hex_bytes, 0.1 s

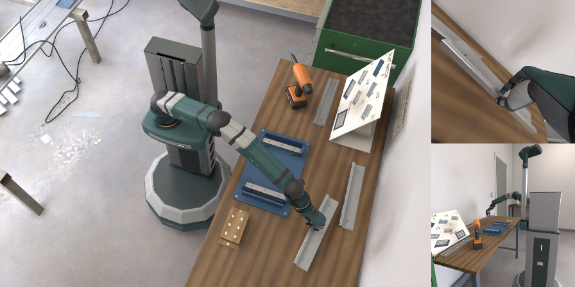R 333 1446 507, -6 99 -10, 85 0 -53, 0, tips 15 41 123, 16 62 124, 6 45 63. Base. Camera 1542, -3 85 53, 100 3 0

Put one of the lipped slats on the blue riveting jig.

800800800800800800FFF800800800800800800800800800800800800
